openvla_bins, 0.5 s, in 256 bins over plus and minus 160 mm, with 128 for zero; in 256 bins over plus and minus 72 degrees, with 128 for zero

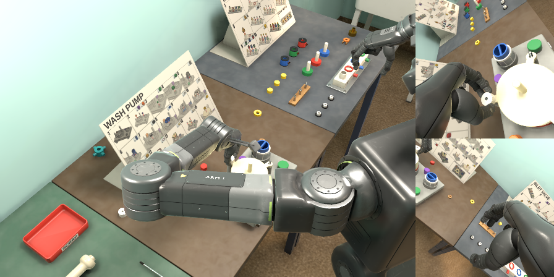R 473 -206 1284, -1 69 72, -90 -32 30, 62, tips 15 9 124, 24 85 126, 6 85 125, -10 40 66, -22 39 60. L 67 56 1300, -1 69 72, -36 67 -65, 18, tips 15 -30 124, 23 -62 126, 6 -63 125, -10 -40 63, -21 -39 57. Base. Camera 1927, 1 -69 -72

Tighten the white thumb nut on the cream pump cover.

128 128 128 128 128 128 164 128 128 128 128 128 128 128 128 128 128 128 128 128 128 128 128 128 128 127 169 171 8 128 128 128 128 129 127 128 128 128 128 127 125 128 128 126 128 128 128
